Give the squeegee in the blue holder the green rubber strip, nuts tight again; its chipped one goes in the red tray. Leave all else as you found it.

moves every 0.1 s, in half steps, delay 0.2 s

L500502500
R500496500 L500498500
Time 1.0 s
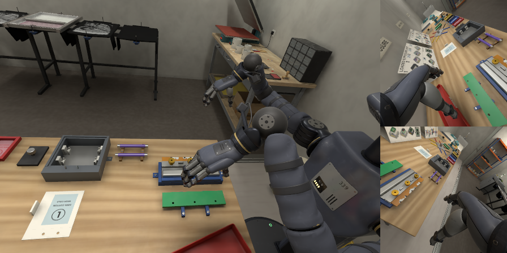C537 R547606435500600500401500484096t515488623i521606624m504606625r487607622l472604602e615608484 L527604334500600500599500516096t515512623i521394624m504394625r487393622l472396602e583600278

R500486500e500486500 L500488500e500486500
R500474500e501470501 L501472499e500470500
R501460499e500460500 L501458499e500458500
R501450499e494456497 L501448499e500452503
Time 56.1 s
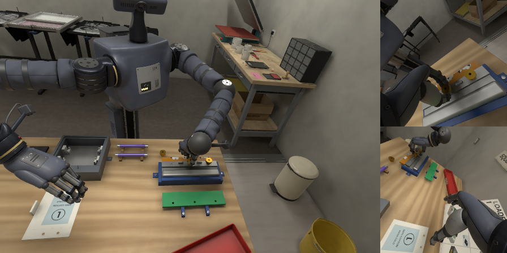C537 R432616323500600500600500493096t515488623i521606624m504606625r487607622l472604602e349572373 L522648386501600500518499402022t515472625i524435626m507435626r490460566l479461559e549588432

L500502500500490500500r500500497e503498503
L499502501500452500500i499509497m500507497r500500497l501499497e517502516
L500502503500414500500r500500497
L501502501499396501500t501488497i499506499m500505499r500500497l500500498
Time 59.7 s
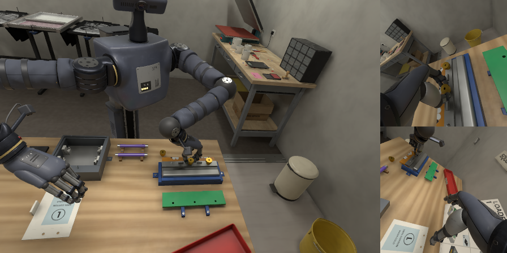C537 R432616323500600500600500493096t515488623i521606624m504606625r487607622l472604602e349571373 L522648386501600500415501448019t515471624i523437625m506436625r490457556l478458550e549585432

L501500501t500501500i500499500m500499500
L499498501500510500500t500502500i500497500m500497500
L499498501500548500500t500503500i500496500m500496500e517496514
Re500504500 L500500500500588500500t500504500i500494500m500495500r500501502l500501501e533504532
L501500501500610500500r500503503l500501503
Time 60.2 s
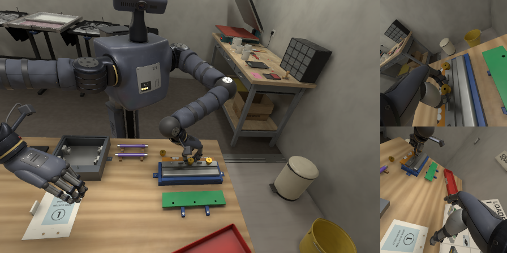C537 R433616323500600500600500493096t515488623i521606624m504606625r487607622l472604602e349572373 L522647386501600500411501454024t515474624i523434625m506434625r490457556l478458550e551584433

L501500501500614500500r500503505l501502506
L501502501500614500500m500499500r500501506l500501504e553456561
L500500500501614501500t500501500r500500505
L500500500501614501500l500500502e555458582
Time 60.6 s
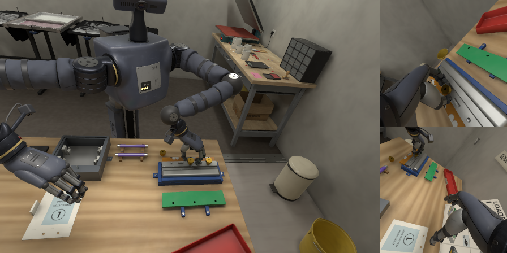C537 R433616323500600500600500493096t515488623i521606624m504606625r487607622l472604602e349572373 L522647386501600500405501531032t515477624i524429625m506429625r490460560l478460555e561579443

L500500500500614500500r500500502
L500500503500614500500r500500502e542468587
Re500500500 L500502503501610501500l500500502e527462570
L501500499500594503500
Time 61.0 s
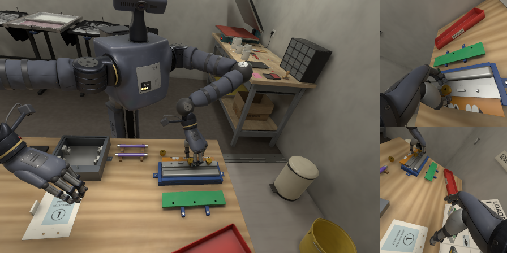C537 R433616323500600500600500493096t515488623i521606624m504606625r487607622l472604602e349571373 L522647386501600500450500587033t515478624i524429625m506429625r490460564l478460557e569573456

L503500497500576503500l501500501e499452518
L500504500500566503500l501500501
L500500497499558501500
L503498497499548501500l500501501
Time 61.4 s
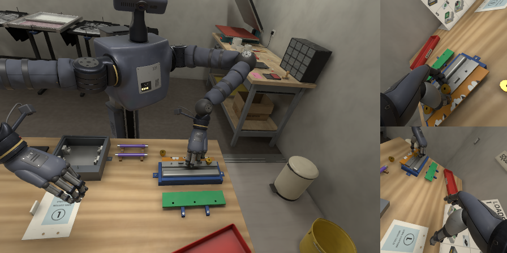C537 R433616323500600500600500493096t515488623i521606624m504606625r487607622l472604602e349572373 L522648387501600501518499598033t515478624i524429625m506429625r490460566l478460559e573564466

L503498497499542499500e500508497
L501502499500540500500
L501504501501540501500e526582522
L501502501500540500500e520582519
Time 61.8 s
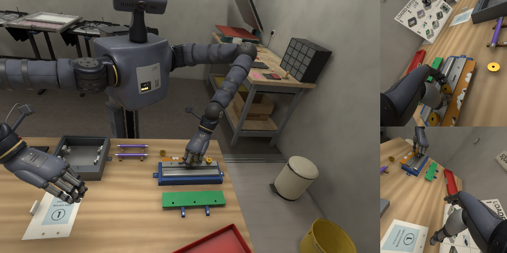C537 R432616323500600500600500493096t515488623i521606624m504606625r487607622l472604602e349572373 L522647386501600500556499583033t515478624i524429625m506429625r490460566l479461560e572561465

L500502500500556500500e511602505
L499502499500578500500e498616490
L500502500500594500500
L501502501500606500500
